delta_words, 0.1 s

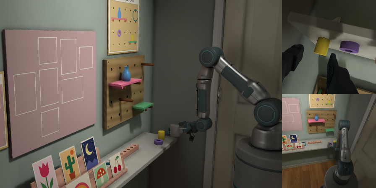R 181 603 1844, -73 41 55, -60 0 -80, 56. Base. Camera 665, 0 19 98, 100 -2 0

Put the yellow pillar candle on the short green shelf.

R left 12 down 7 away 8 B500500500
